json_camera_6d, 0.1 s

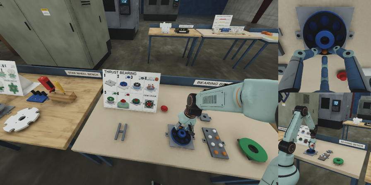R 267 220 607, 0 71 70, -80 -43 43, 22, tips 0 -19 146, 17 10 146, -16 9 146. Base. Camera 632, 0 -71 -70
{"arm": {"position": [0.267, 0.220, 0.607], "rotation": [-0.603, 0.560, -0.568, -0.798, -0.426, 0.427], "gripper": 0.022, "thumb": [0.000, -0.019, 0.146], "index": [0.017, 0.010, 0.146], "middle": [-0.016, 0.009, 0.146]}, "base": [0.000, 0.000, 0.000]}

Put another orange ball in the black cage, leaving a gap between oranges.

{"arm": {"position": [0.267, 0.219, 0.606], "rotation": [-0.603, 0.560, -0.568, -0.798, -0.426, 0.427], "gripper": 0.025, "thumb": [0.000, -0.020, 0.146], "index": [0.018, 0.010, 0.146], "middle": [-0.017, 0.010, 0.146]}, "base": [0.000, 0.000, 0.000]}
